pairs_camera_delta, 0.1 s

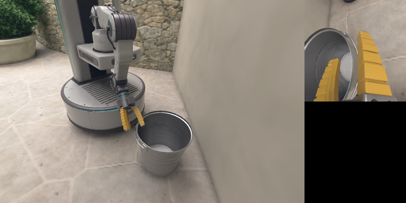R -90 125 679, 30 94 -18, -95 29 -8, 70. Camera 772, 7 -81 -58

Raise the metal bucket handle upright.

position x=+13 y=+23 z=+11 rotation rx=+0.6 ry=-1.1 rz=-0.5 grip=-1
